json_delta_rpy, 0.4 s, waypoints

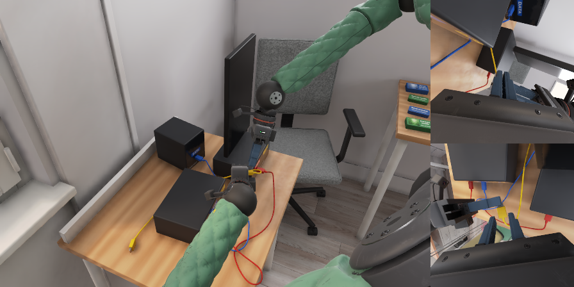R 615 -51 920, -17 42 -89, 67 -61 -42, 27. L 623 -7 886, 67 -61 -42, 34 -25 91, 3. Base. Camera 89 499 1596, 62 -47 -63, -61 -79 -1

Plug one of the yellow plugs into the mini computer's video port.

{"right": {"position": {"x": -8.1, "y": 13.6, "z": -33.0}, "rotation": {"roll": 1.3, "pitch": 0.2, "yaw": -0.5}}, "left": {"position": {"x": 0.2, "y": 0.0, "z": -0.1}, "grip": 0.00}}
